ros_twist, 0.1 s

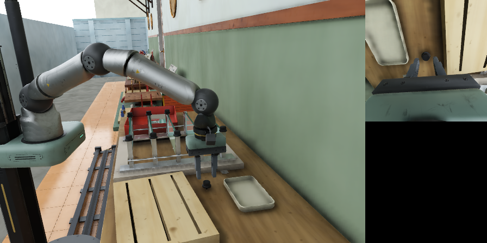R 673 -285 854, 0 0 -100, -98 -18 0, 36. Base. Camera 623 -1026 1253, -2 95 -30, 100 1 -4

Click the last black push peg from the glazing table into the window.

twist: {linear: {x: 0.003, y: -0.001, z: -0.063}, angular: {x: 0.00, y: 0.00, z: 0.00}}
gripper: {position: 0.036}
cmd_vel: {linear: {x: 0.000, y: 0.000}, angular: {z: 0.00}}
